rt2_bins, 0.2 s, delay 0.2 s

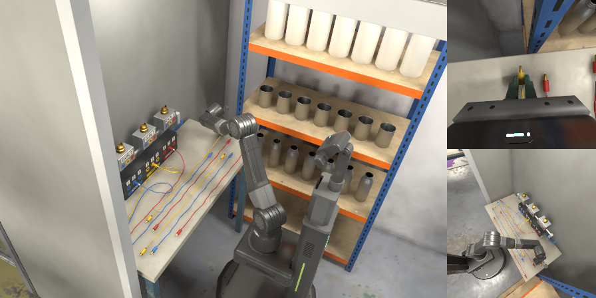R 544 -434 829, -1 -37 -93, -100 2 0, 12. Base. Camera -249 1150 2256, 33 -68 -66, -88 -47 4

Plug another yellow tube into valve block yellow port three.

0 128 131 136 128 128 128 255 128 128 128
